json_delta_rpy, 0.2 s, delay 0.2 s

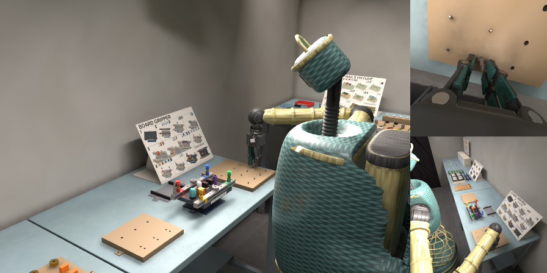R 539 -512 31, -1 1 -100, 100 -4 -1, 25. Base. Camera -265 1153 783, 52 -79 -32, -83 -55 0

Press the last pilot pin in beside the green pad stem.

{"arm": {"position": {"x": -0.1, "y": 0.1, "z": -0.4}}}
